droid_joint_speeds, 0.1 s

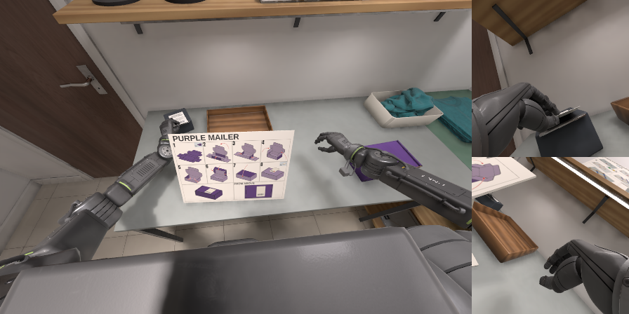R joints -33 74 4 108 -18 2 84, 469 -380 151, 47 17 -86, 81 29 50, 14, tips 13 26 105, 18 52 105, 3 53 105, -11 53 102, -23 55 92. L joints 35 30 -55 64 108 31 -35, 692 222 101, 78 -20 -60, -63 -27 -73, 0, tips 12 -33 104, 20 -42 105, 5 -46 104, -8 -35 50, -18 -34 45. Torso joints 805. Base. Head -6 57. Camera 123 -8 661, 53 -5 -84, -10 -100 0

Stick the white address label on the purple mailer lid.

[0.04, 0.00, -0.05, -0.01, 0.00, 0.00, 0.00, 0.83, 0.000, 0.000, 0.000, 0.000, 0.000, 0.000, 0.000, 0.000, 0.000, 0.000, 0.000, 0.000, 0.000, 0.000, 0.000, -0.03, 0.18, -0.02, 0.37, -0.17, 0.28, -0.05, 1.00, -0.009, 0.016, 0.001, 0.000, 0.000, 0.000, 0.000, 0.000, 0.000, 0.000, 0.000, 0.000, 0.000, 0.000, 0.000, 0.002, 0.000, 0.000, 0.00, 0.00, 0.00]
